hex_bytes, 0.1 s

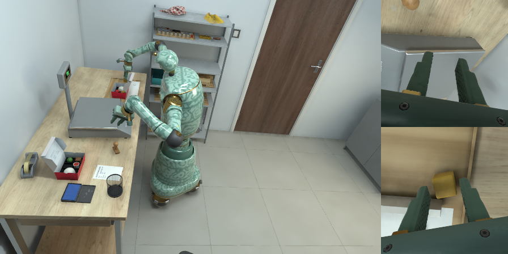R -428 1103 2084, -16 99 -6, -36 0 93, 40. L -300 925 1178, -53 83 17, -83 -47 -29, 31. Base. Camera 1157, 9 60 79, 99 -15 0

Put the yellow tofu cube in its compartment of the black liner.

7FD80B818800800800A35800800800800800800B77800800800
